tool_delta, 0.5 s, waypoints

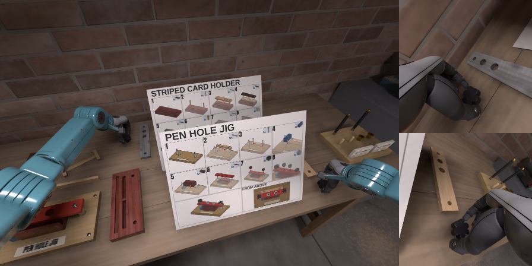R 430 553 314, 0 100 0, 47 0 88, 28, tips 16 16 124, 15 75 125, 6 44 74. L -316 553 535, 0 100 0, -8 0 -100, 26, tips 15 -18 124, 15 -75 125, 6 -43 74. Base. Head 0 45. Camera 1441, 0 70 71, 100 0 0

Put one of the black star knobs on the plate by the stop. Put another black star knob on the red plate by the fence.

R500500502500500500489t500507500i500493500m500500500 L500500503500500500489t500492500i500509500m500500500 B500500500
